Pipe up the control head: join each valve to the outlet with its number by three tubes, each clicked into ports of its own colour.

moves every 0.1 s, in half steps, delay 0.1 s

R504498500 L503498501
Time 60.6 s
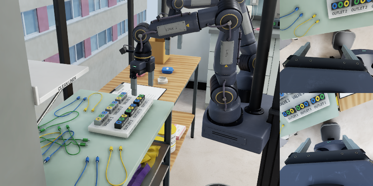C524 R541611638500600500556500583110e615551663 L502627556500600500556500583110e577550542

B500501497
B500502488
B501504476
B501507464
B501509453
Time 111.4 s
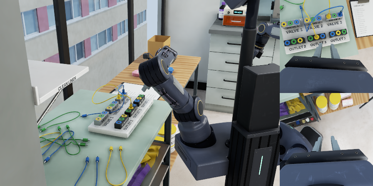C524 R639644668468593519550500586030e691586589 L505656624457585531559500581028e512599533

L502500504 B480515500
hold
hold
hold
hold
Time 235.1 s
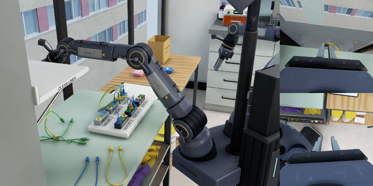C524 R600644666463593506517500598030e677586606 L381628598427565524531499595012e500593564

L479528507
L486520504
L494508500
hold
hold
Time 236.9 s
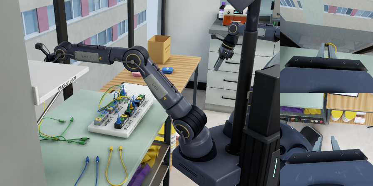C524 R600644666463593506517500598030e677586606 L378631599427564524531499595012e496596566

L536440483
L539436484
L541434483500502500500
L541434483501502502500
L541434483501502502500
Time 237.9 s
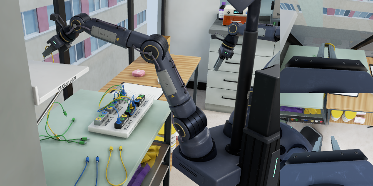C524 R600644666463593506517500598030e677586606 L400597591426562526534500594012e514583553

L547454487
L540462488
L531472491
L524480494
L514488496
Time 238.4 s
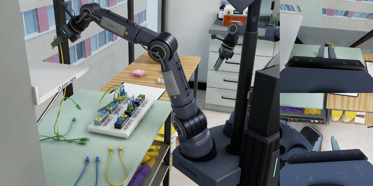C524 R600644666463593506517500598030e677586606 L410587588426562527535500594012e521579545

hold
hold
hold
hold
hold
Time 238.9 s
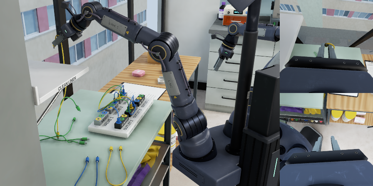C524 R600644666463593506517500598030e677586606 L411587588426562527534500594012e522579544

hold
L494504492499496503500
L484510483500492504500
L477514475500488506500
L472516470499482509500
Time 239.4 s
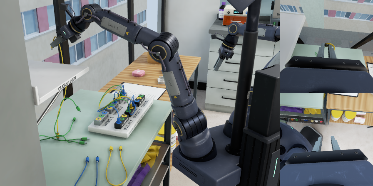C524 R600644666463593506517500598030e677586606 L408588586424560524531501595012e522579544

L469520467500476511500
L468522466501474513500
L466524466502472514500e504498520
L469526467500472515500
L472530470500472515500
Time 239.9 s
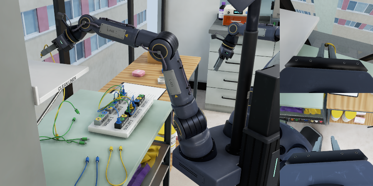C524 R600644666463593506517500598030e677586606 L399595577414551505508503600012e522579547

L473534472501472517500
L477536475501474517500
L481540480502478516500
L482544482502480514500
L485544485502484510500
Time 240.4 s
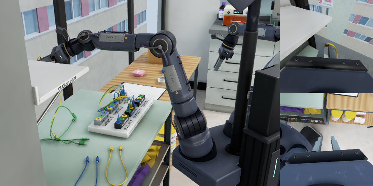C524 R600644666463593506517500598030e677586606 L392605571409538485484501599012e522580559

L487546484500490506500
L489546483
L489548485
L487550484
L486548488
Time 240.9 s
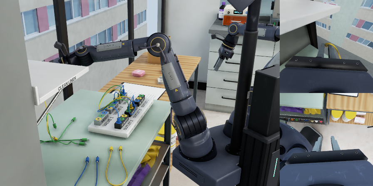C524 R600644666463593506517500598030e677586606 L388619567408534479478501598012e519584571

L488550486
L490546487
L490542487
L492532490
L495524493
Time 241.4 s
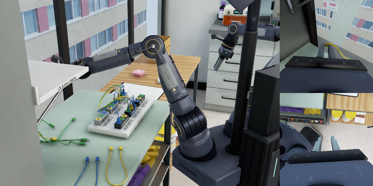C524 R600644666463593506517500598030e677586606 L385631564408534479478500598012e514589578

L498510496
L501502497
hold
hold
hold
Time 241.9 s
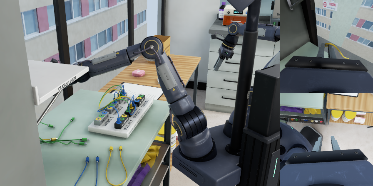C524 R600644666463593506517500598030e677586606 L384634563408534479478500598012e512591581

hold
hold
L507486506
L511474515
L516462524
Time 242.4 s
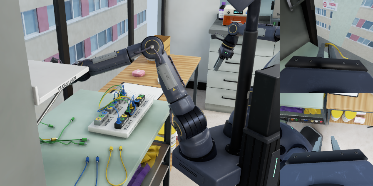C524 R600644666463593506517500598030e677586606 L385632564408534479478501598012e513590580

L518454527502504499500
L522446532500510496500
L523444534500516494500
L522442538501520491500
L521440539501524491500
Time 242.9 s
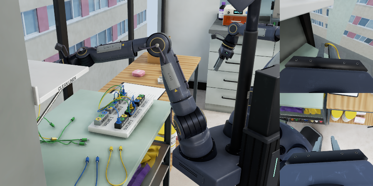C524 R600644666463593506517500598030e677586606 L390619573408537487487501599012e519583569

L519440535501526491500
L519438535501526491500
L517436536501528491500
L515436537499528492500
L515436535500526494500
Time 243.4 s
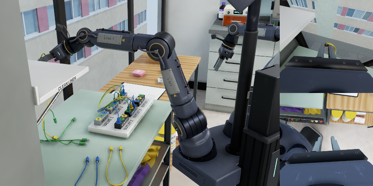C524 R600644666463593506517500598030e677586606 L394603584411546510511501599012e519580551

L513438536500524496500
L510448530500520496500
L508456525500514496500
L506464519501510497500
L504474514
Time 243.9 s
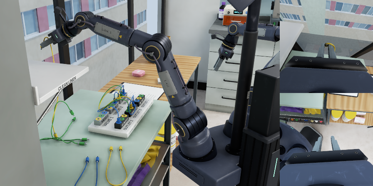C524 R600644666463593506517500598030e677586606 L397588592417550525529500596012e516581550

L502486506501502502500
hold
L503496497
hold
hold
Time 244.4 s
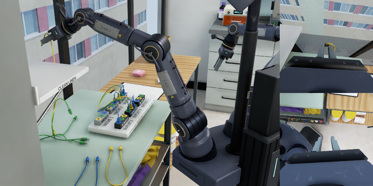C524 R600644666463593506517500598030e677586606 L397586594417549527531500595012e515582551

hold
L501498497
L500498496
hold
hold
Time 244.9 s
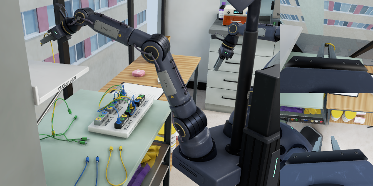C524 R600644666463593506517500598030e677586606 L397586593417549527531500595012e515582551

hold
hold
hold
hold
hold
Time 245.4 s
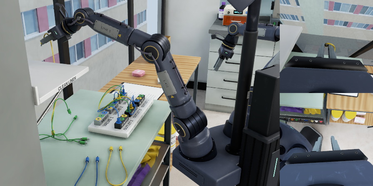C524 R600644666463593506517500598030e677586606 L397586593417549527531500595012e515582551

hold
hold
hold
hold
L513498510499500498500
L526498522
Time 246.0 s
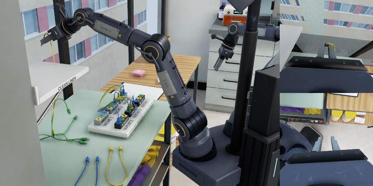C524 R600644666463593506517500598030e677586606 L397586593417549527531500595012e515582551

L538498534498502496500
L549498545498502496500
L559504553498502494500
L567510557497504493500
L570520549494504492500
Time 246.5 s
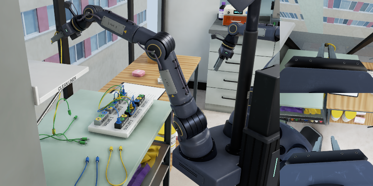C524 R600644666463593506517500598030e677586606 L408586604419553527532500595012e519580551

L573536539496504491500
L570552523496506491500
L564562508496506491500
L560570499495506489500
L556574494495506487500
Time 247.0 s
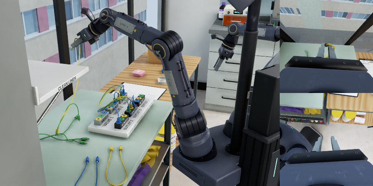C524 R600644666463593506517500598030e677586606 L426598613425560528536501593012e525578543

L555574492495506487500
L557572491495506489500
L557574491494506490500
L557574491494506490500
L562568492495506489500
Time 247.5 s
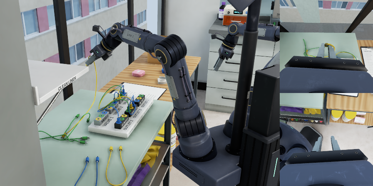C524 R600644666463593506517500598030e677586606 L441619612433569529542502591012e527579531

L566566487495508487500
L567560485495508487500
L570558481495506489500
L574552480496506491500
L578550478496506491500
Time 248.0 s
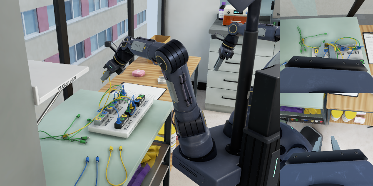C524 R600644666463593506517500598030e677586606 L459636608442576529547502588012e527581522

L575550477496504491500
L570554480496504491500
L560566482496506491500e494510481
L545574483497504493500
L528576488498504494500
